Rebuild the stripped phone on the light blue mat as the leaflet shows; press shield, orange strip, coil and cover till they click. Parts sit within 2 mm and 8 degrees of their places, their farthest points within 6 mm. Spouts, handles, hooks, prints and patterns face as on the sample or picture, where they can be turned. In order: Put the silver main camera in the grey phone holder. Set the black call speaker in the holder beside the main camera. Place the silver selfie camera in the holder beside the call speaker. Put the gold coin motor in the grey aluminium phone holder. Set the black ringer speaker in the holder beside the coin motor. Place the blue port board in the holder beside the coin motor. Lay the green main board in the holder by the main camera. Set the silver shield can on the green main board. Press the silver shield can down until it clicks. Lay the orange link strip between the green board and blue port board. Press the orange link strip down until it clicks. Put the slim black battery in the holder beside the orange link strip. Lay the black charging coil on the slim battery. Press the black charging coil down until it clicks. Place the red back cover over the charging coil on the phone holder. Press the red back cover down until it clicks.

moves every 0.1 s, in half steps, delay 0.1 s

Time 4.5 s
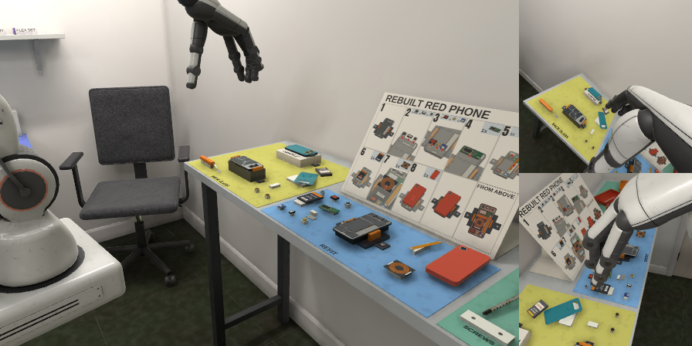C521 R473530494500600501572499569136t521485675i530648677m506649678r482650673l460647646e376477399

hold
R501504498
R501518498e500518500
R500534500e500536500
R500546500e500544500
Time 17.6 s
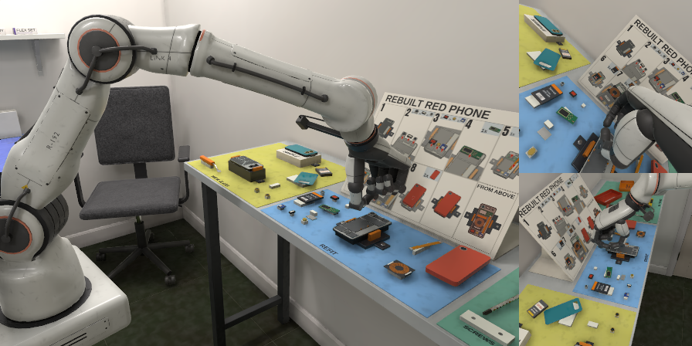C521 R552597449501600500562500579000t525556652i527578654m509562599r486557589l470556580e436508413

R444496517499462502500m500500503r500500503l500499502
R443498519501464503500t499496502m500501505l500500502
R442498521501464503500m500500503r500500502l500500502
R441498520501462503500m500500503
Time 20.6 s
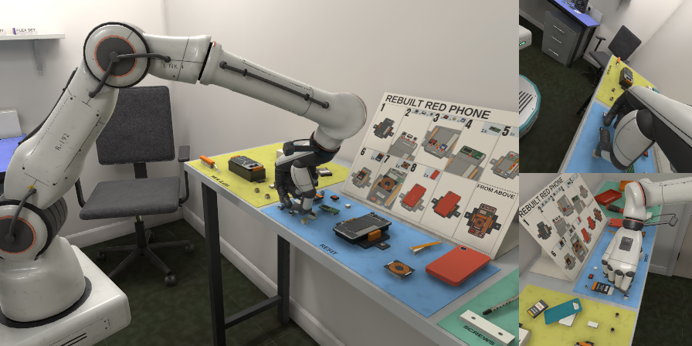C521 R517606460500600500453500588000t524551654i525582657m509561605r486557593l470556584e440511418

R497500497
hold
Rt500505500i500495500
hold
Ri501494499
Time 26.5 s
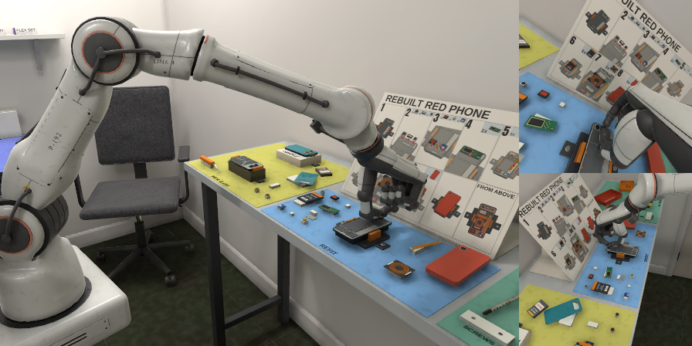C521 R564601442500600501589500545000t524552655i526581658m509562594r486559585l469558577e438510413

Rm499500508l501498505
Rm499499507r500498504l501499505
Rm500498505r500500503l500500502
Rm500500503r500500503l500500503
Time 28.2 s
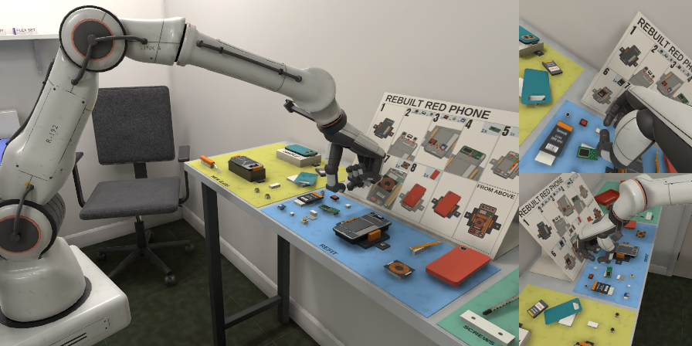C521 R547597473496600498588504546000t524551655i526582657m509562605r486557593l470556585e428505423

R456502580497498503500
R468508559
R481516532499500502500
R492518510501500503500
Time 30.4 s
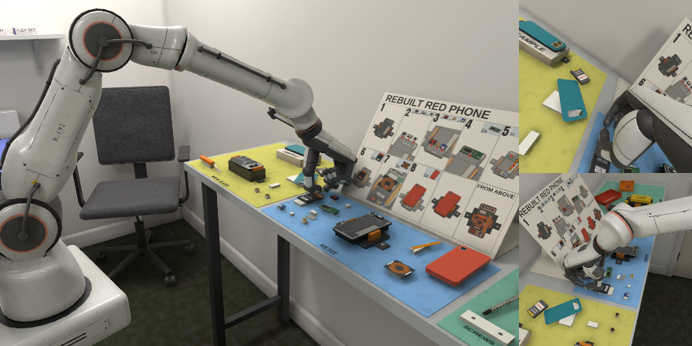C521 R539606488494600497588507546000t525554655i526579657m509562605r486557593l470556585e428506428

Rt500505500i501495500
Rt500501499i500498499
Rt501503497i501496497m500500496r500501497l500500497
Rt500503497r500500496l501500496
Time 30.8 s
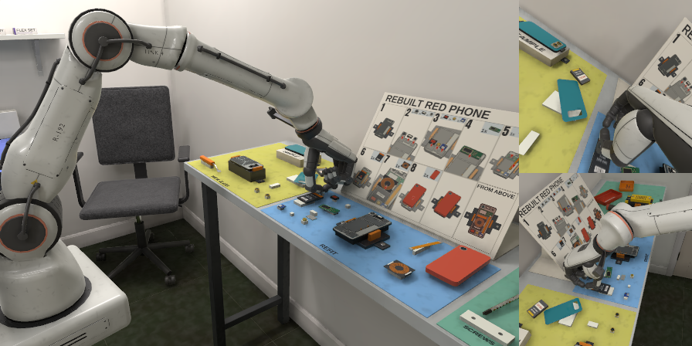C521 R539606488494600497588507546000t525554655i526578657m509562603r486557592l470556583e428506428

Rt501505498i501495498m500500495r500500496
Rt500505498m500500495r500500496l501501496
hold
R500492500m500500496r500501496l500501497
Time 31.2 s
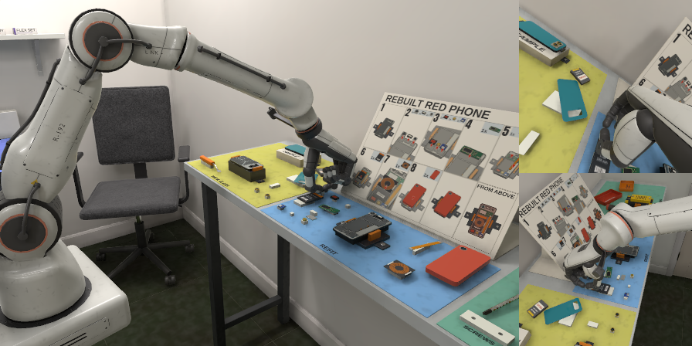C521 R539606488494600497588507546000t524554655i526578658m509562598r486557587l470557579e428506428

R501482498m500500496l500501497
R501466496
R504454487r499502498
R520460458
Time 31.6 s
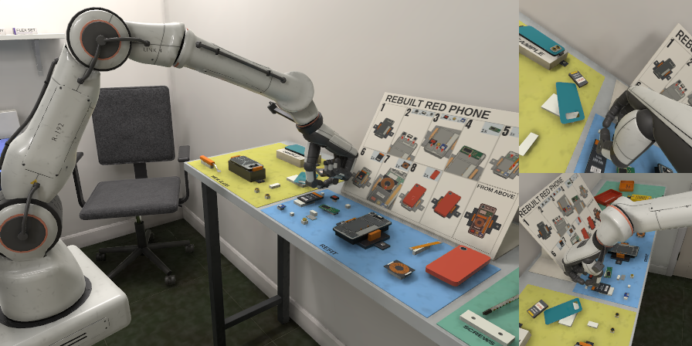C521 R540600487494600497588507546000t524554655i526578658m509562594r486558585l470558576e427505427

R537474426
R547488410500500500500
R548496406498500499500
R548498406
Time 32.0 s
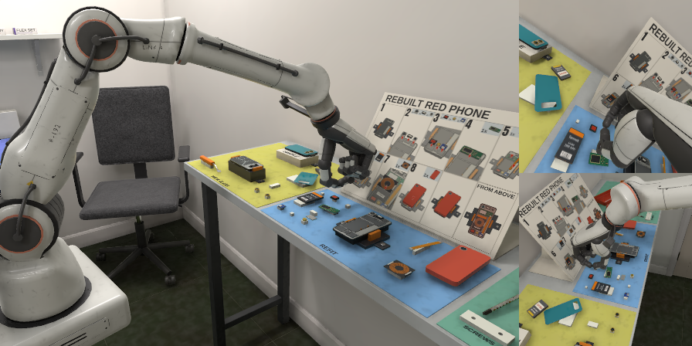C521 R549596470494600496588507546000t524554655i526578658m509562594r486559584l469558576e430506422

R549498405
R548498406
R546500408
R541500417498500499500
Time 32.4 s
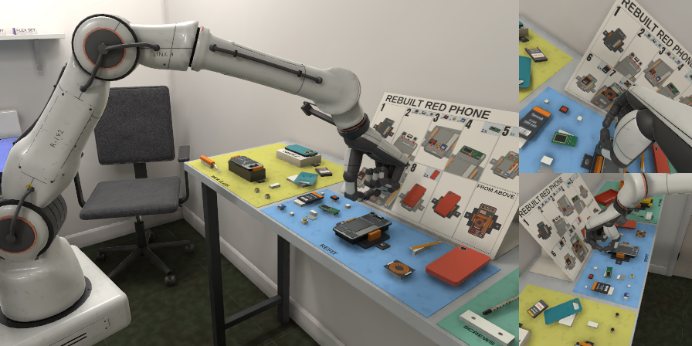C521 R560597449494600496588507546000t524554655i526578658m509562594r486559584l469558576e437509417

R534502431
R522508454
R510512476499500497500
R503512492
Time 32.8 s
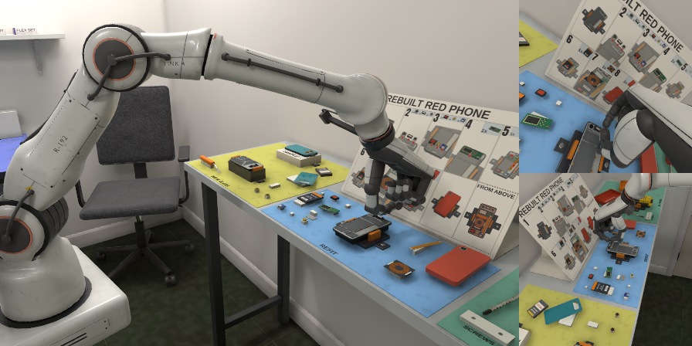C521 R566599439494600496588507547000t524554655i526578658m509562594r486559584l469558576e442512414

R499508497
hold
R497498501
hold
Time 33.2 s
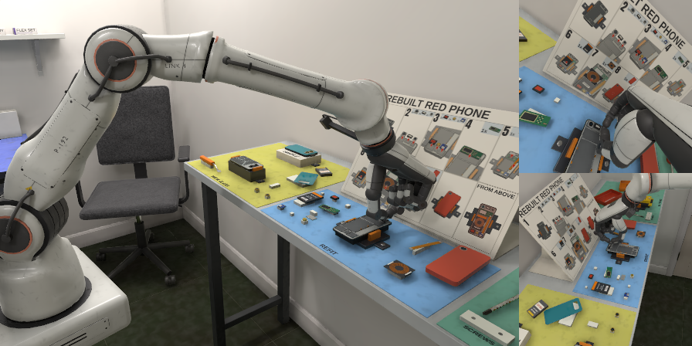C521 R566600438495600495588507546000t524554655i526578658m509562594r486559584l469558576e442513413

hold
hold
R496502499
R496506501
hold
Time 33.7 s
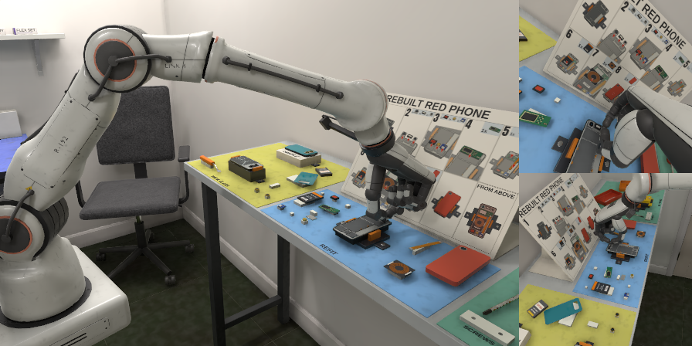C521 R566601438495600495588507546000t524554655i526578658m509562594r486559584l469558576e442513414

hold
R498500499
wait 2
Rt501504498i500497498
Rt500501499i500499499
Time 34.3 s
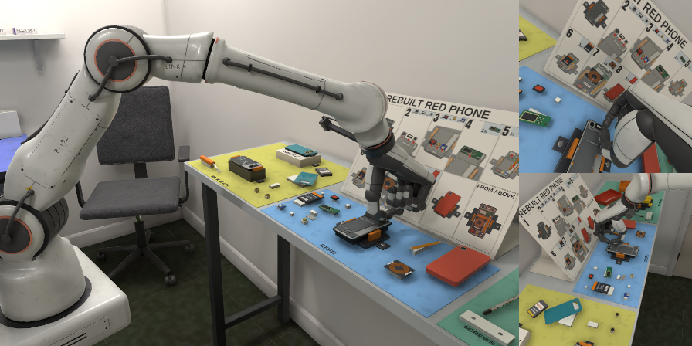C521 R566601438495600495588507546000t524554655i526578658m509562594r486559584l469558576e442513414

Rt500499500i500501500
Rt500498500i500501500
Rt500497500i500502500
Rt500497500i500503500
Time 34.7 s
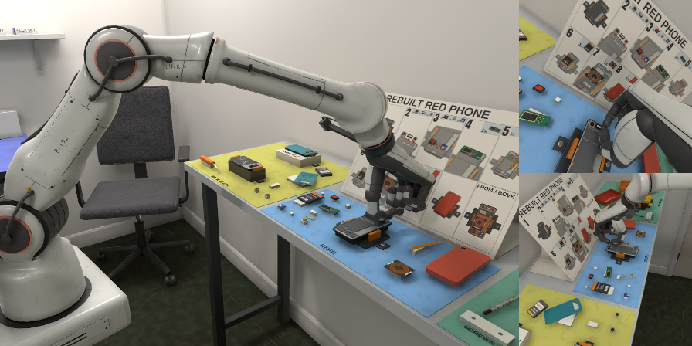C521 R566601438495600495588507546000t524553655i526579657m509562594r486559584l469558576e442513414

Ri500503500
Rt500500499m500500503r500499503l500499502
Rm500499508r500497505l501497504
Rm500500508r500497505l501498504
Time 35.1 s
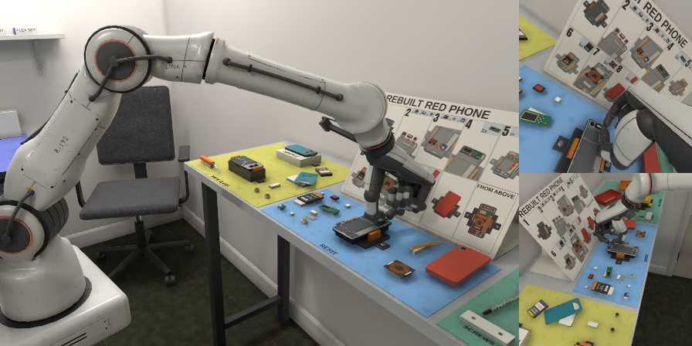C521 R566601438495600495588507546000t524551655i526582657m509562597r486558586l469556578e442513414

Rm500500503r500498504l501498504
Rm499500503r500500503
Rm499500503r500500503l501500503
R498496499
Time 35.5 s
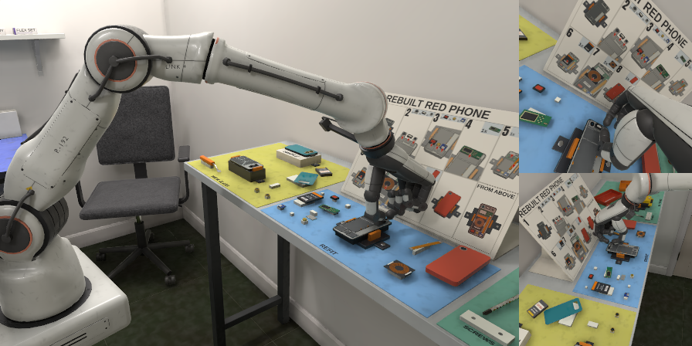C521 R566601438495600495588507546000t524551654i526582657m509561602r486556591l470554582e442513414

R498490499m500501502r500501502l500501502
R494482500i499500499r500501502
R473476504500498500500m500500501
R448476510501496498500
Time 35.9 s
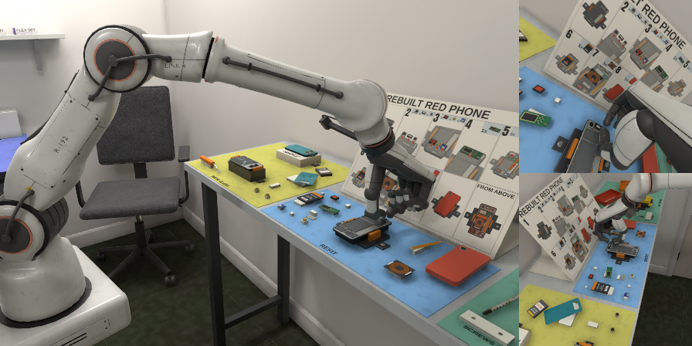C521 R565599438495600495588507547000t524551654i526582657m509562605r486557593l469555584e440511414

R418484517503494497500
R398492523503494497500
R387496523503494497500
R387498523504494499500
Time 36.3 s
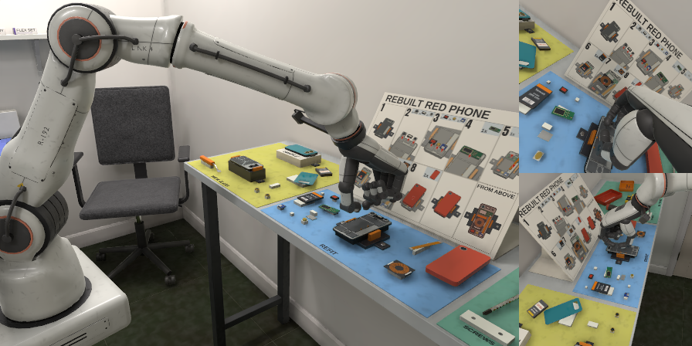C521 R544597443498600497586503551000t524551654i526583657m509562605r486557594l469555584e421501413

R394500521504492499500i501500500
R407504520503492499500m499500500
R439512513502494501500
R468520506501496503500
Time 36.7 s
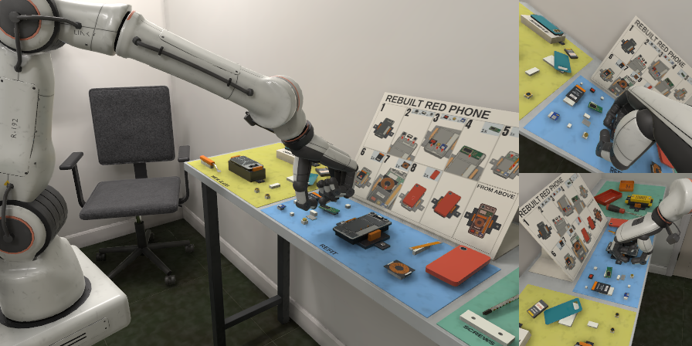C521 R526597447501600499584500555000t524551654i526583657m508562605r486557594l469555584e405496412

R489518503
R496512501501498503500
Ri499500500m501500500
hold
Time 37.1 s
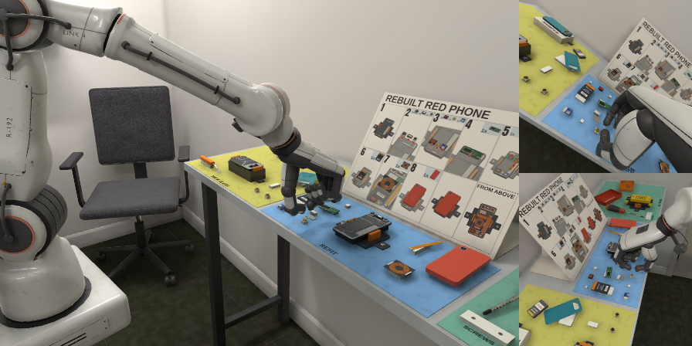C521 R524601447500600499583500556000t524551654i526583657m508562605r486557594l469555584e405496412

R500498500
hold
hold
hold
R496510505
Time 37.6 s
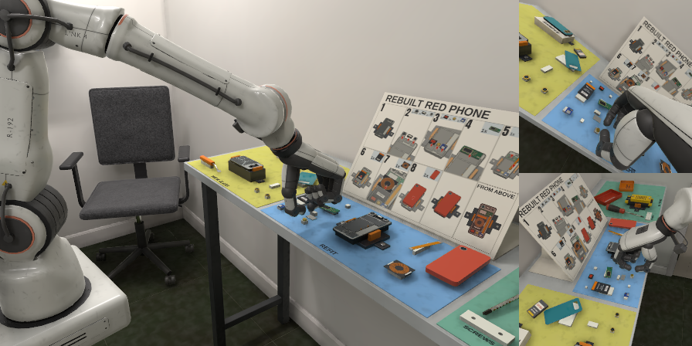C521 R524601448500600500583500556000t524551654i526583657m509562605r486557594l469555584e406496412

R494520511
R494522511
R496516505
R496510501
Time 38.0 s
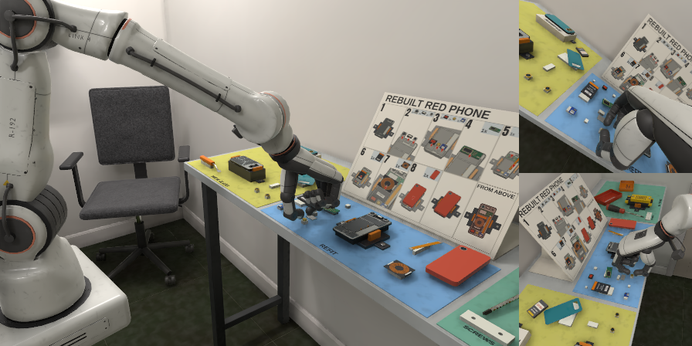C521 R523605450500600499583501556000t524551654i526583657m509562605r486557594l469555584e407496412

R498506499
hold
hold
R498500499t500502500i500497500
Rt500505500i500495500
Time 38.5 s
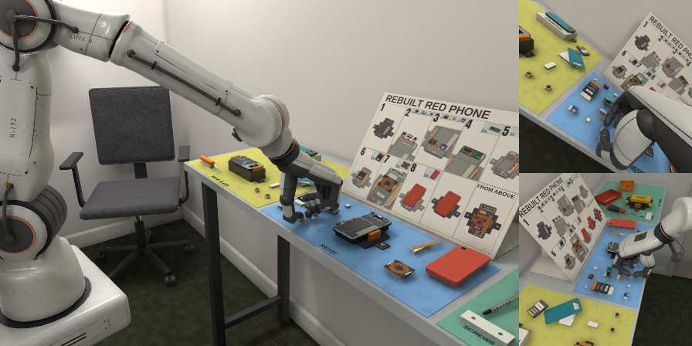C521 R523606450500600500583500556000t524551654i526583657m509562605r486557594l469555584e407497412

hold
Rt500504500i500495500
Rt500499500i500499499
Rt501501499i501497498m500500498r500500498l501500499
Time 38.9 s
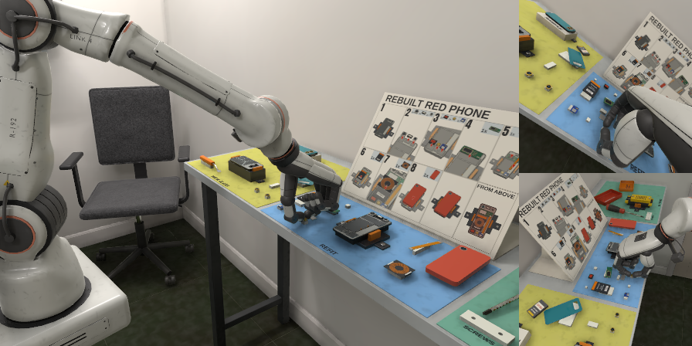C521 R523606450500600500583500556000t524555655i526579658m509561605r486557594l469555584e407497412

Rt501502498i501496497m500500495r500500496l501501496
Rt501504498r500500496
Rm500500495r500500496l501501496
Rm500500496r500500496l501501497
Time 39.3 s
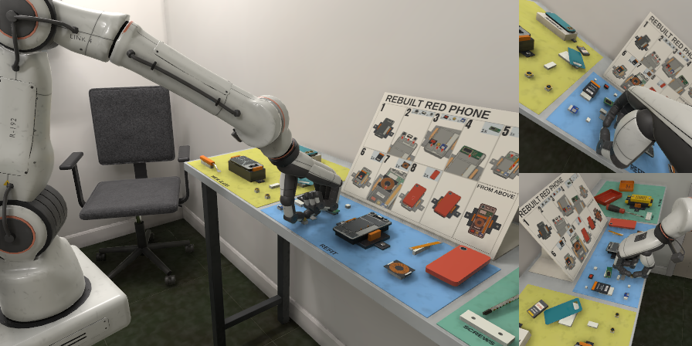C521 R523606450500600500583500556000t525554655i526578657m509561600r486557590l470556581e407497412

Rm500500496r500501496l501501497
Rm500500496r500501496l500501497
Rm500500496r500501496l500501497
hold
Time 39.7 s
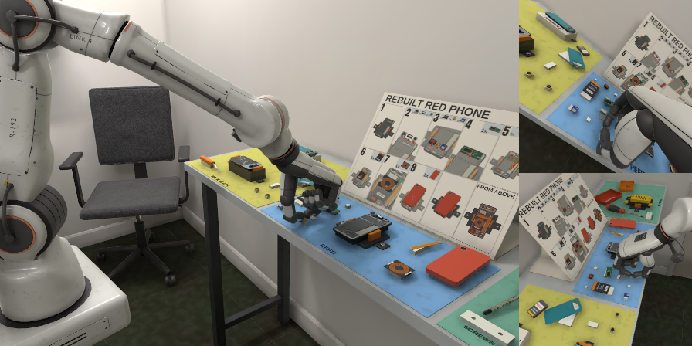C521 R523606450500600500583500556000t525554655i526578657m509562595r486558585l470558577e407497412

R500500500i500497499m500501497r499501497l500501498
hold
Rm500501499r499502498
hold
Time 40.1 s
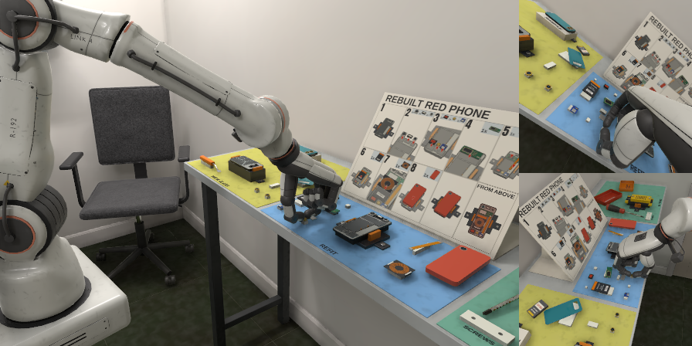C521 R523606450500600500583500556000t525554654i526579657m509563592r485559582l469559574e407497412

hold
R500492500
R501484498
R501470498
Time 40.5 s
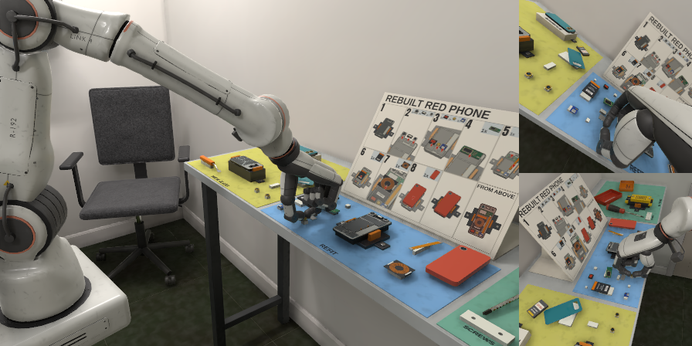C521 R523605450500600500583500556000t525554654i526579657m509563592r485560581l469559574e407496412

R505460491
R525460468
R547470446
R561484432
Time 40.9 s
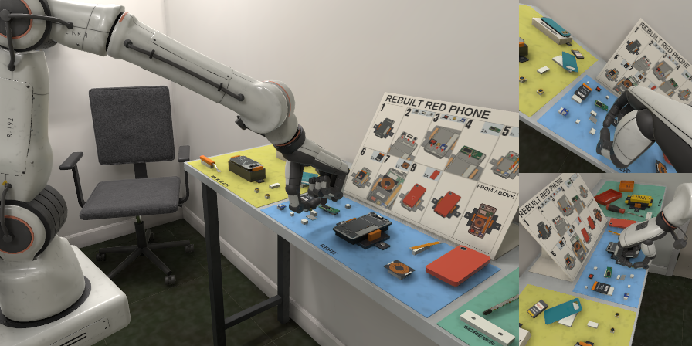C521 R528597443500600500583500556000t525554654i526579657m509563592r485560581l469559574e408497411

R565496427
R556502434
R542506449
R525510468
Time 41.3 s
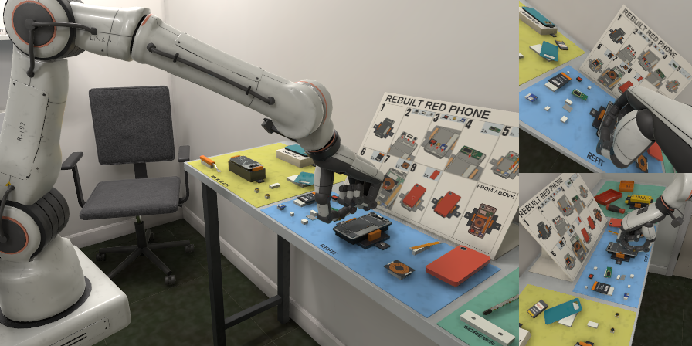C521 R541597429499600500583501556000t525554654i526579657m509563592r485560581l469559574e419500409

R511514485
R504510495
R501508498
hold
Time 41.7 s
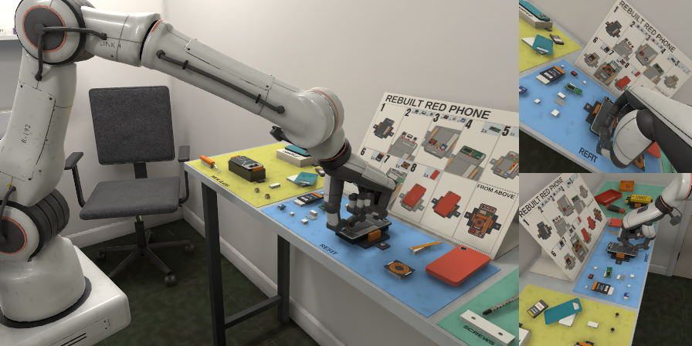C521 R543600427500600500583501556000t525554654i526579657m509563592r485560581l469559574e422501408

hold
R497498501501500498500
R497498501
hold
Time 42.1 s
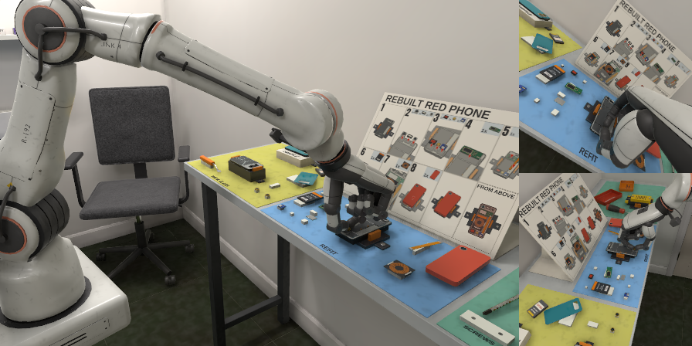C521 R543600427500600500583500556000t525554654i526579657m509563592r485560581l469559574e422501408

hold
hold
R496502499
R496506499
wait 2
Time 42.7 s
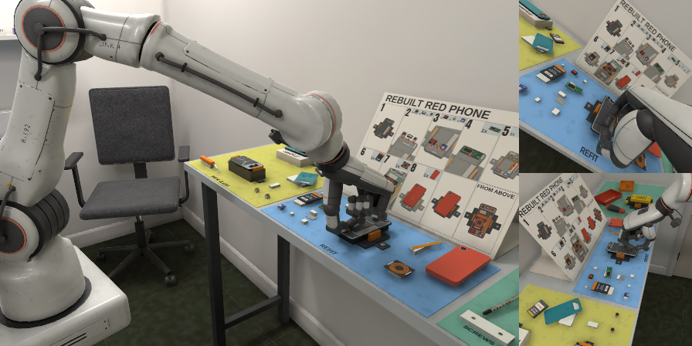C521 R543601427500600500583500556000t525554654i526579657m509563592r485560581l469559574e422501408

hold
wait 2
Rt500502499i501498499
Rt500499500i500499500
Ri500501500
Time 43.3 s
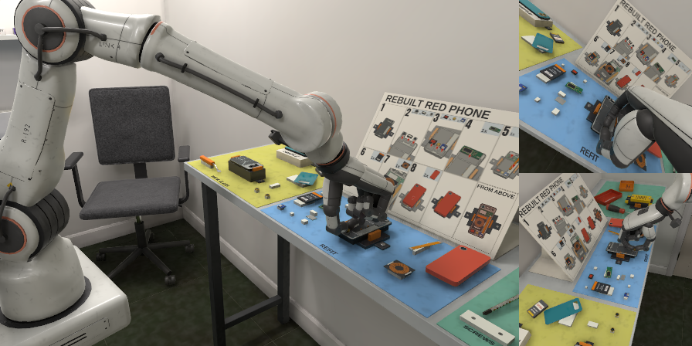C521 R543601427500600500583500556000t525554654i526579657m509563592r485560581l469559574e422501408

Rt500498500i499502500
Rt500498500i499503500
hold
Ri499503501
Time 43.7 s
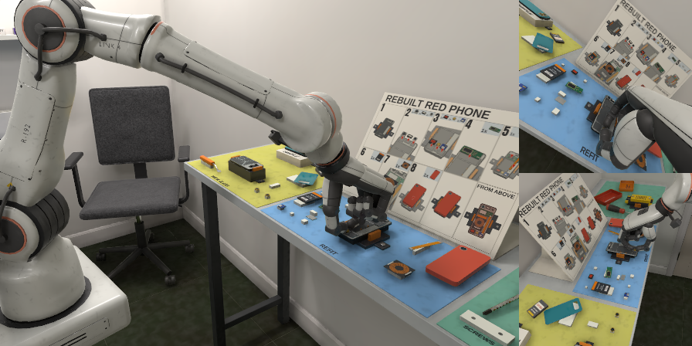C521 R542601427500600500583500556000t524552654i526581657m509563592r485560581l469559574e422501408

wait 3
R498492499i500502501
R499486504t500498500i499504501r501500500l499500500
R500478519500502500500t500497500i499503500m500499503r501499502l500499502
R501476540i500502499m500499508r501498506l499500504
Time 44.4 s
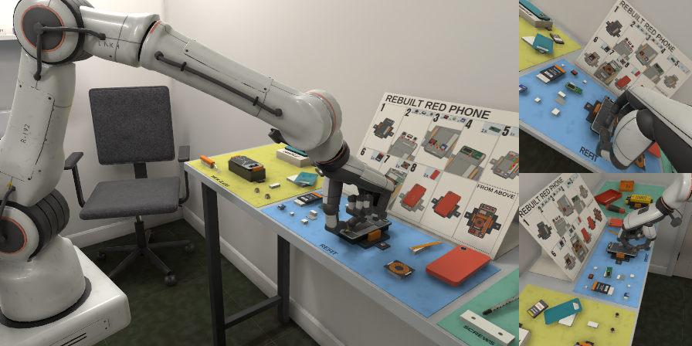C521 R542600428500600500583500556001t524551654i525584658m509563592r486560581l468559574e421501409

R504482569500502500500i500500499m500500509r500499505l501498507
R506492595500504500500m500500508r499499503l501499504
R507500606500504500500m500499505r499500503l501499503
R506498608500504500500m499500503l501500502
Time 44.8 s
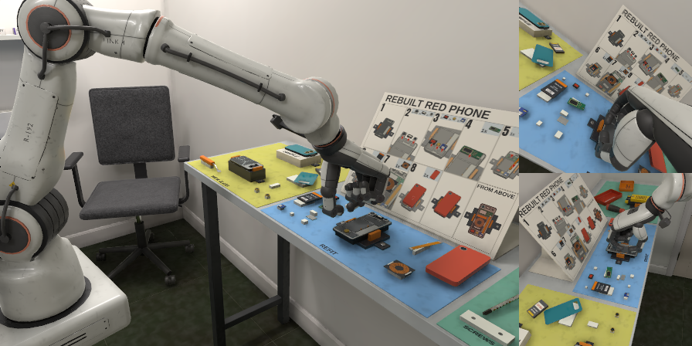C521 R544597444500600500584500554004t524549654i525585657m509562602r486558587l469557580e422501413

R507496606501504498500m499500503r500500503
R507496606501504498500r500500503l501500502
R504502594501504498500m500501502r500500503l500499502
R504506577501504498500m500501501r500500503
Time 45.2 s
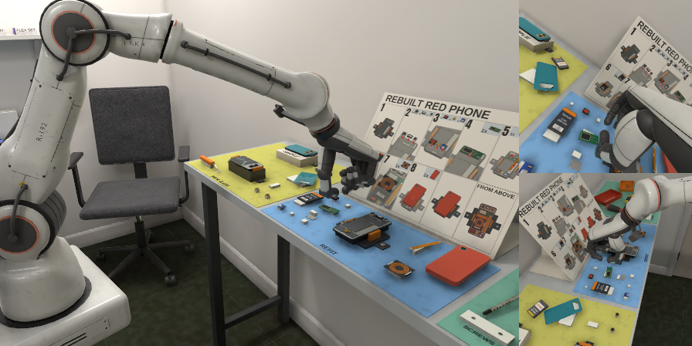C521 R546597467499600499586501551003t524549654i525585657m509561605r486558591l469557583e426503421

R502512549
R501516523503502499500r500499502l501499501
R498514506
R498508499
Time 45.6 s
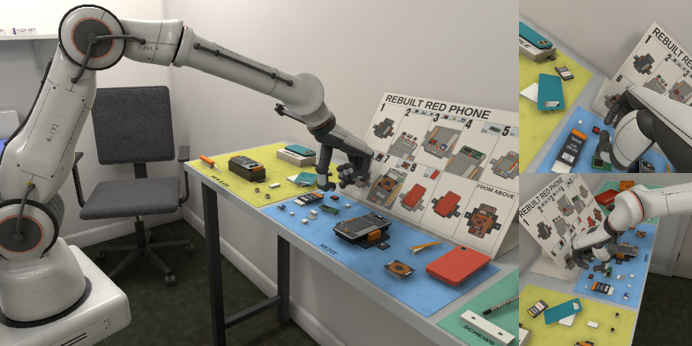C521 R546600477499600500587501549004t524549654i525585657m509562605r486557593l469556584e428505423

hold
R499500497
hold
hold
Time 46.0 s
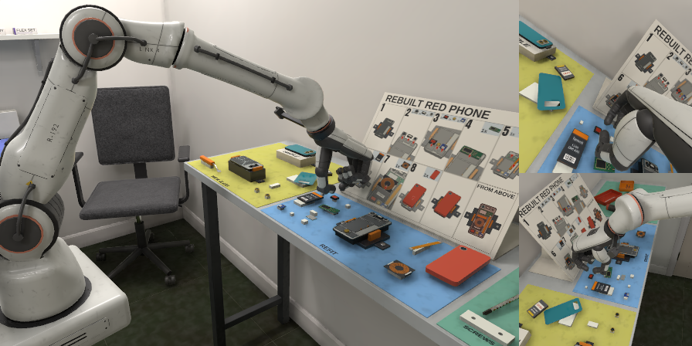C521 R546601477500600500587500549004t524549654i525585657m509562605r486557594l470555585e428505423

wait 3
Ri501499500
R496498499
hold
Ri499500500
Ri499500500
hold
R497502501
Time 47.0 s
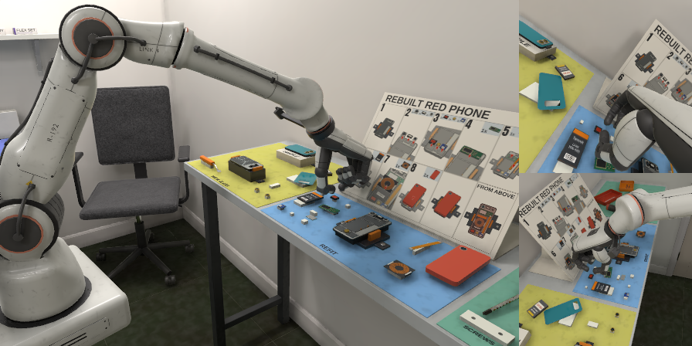C521 R546601477500600500587500549004t524549654i525585657m509562605r486557594l470555585e428505423

R496512507
R493518508
R494518506
R497512503
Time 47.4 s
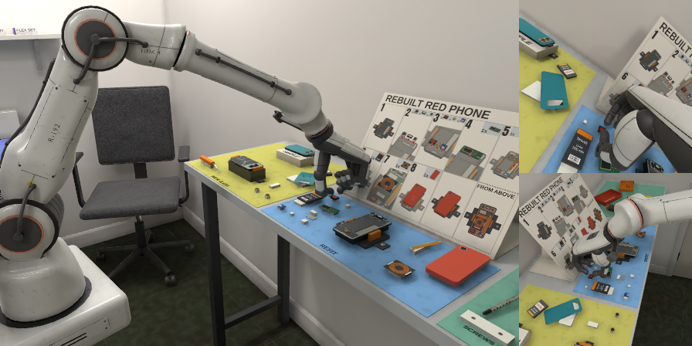C521 R545604478500600500587500549004t524549654i525585657m509562605r486557594l470555585e428505424

R498508499
hold
R498500499
hold
hold
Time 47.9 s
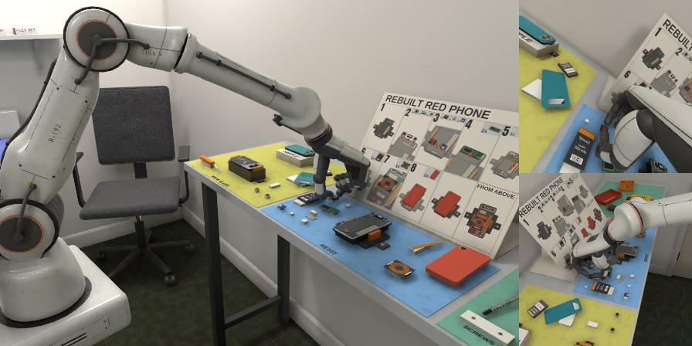C521 R545606478500600500587500549004t524549654i525585657m509562605r486557594l470555585e429506424

hold
Rt500505500i501495500
hold
Ri501495500
Rt500499500i500499499
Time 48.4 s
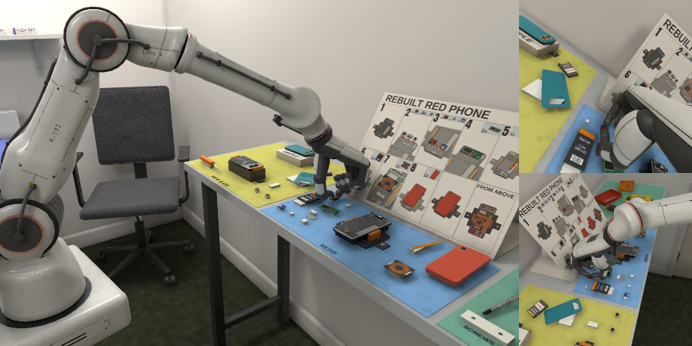C521 R545606479500600500587500549000t524552655i526582658m509562605r486557594l470555585e429506424

Rt500501499i500497498m500500498r500501498l500500498
Rt501502498m500499495r500500496l501500496
Rt501503498i500497498r500500496
Ri500497499m500500495r500500496l501501496
